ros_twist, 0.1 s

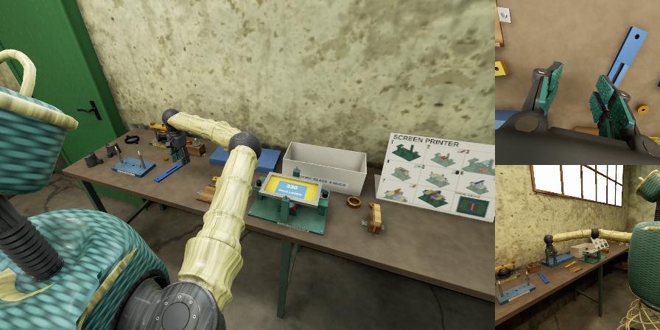R 800 250 105, -3 1 -100, 26 96 0, 55. Base. Camera -58 -397 762, 78 26 -57, 28 -96 -4

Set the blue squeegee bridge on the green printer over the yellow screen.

twist: {linear: {x: 0.053, y: 0.203, z: -0.051}, angular: {x: -0.02, y: -0.01, z: -0.08}}
gripper: {position: 0.059}
cmd_vel: {linear: {x: 0.000, y: 0.000}, angular: {z: 0.00}}
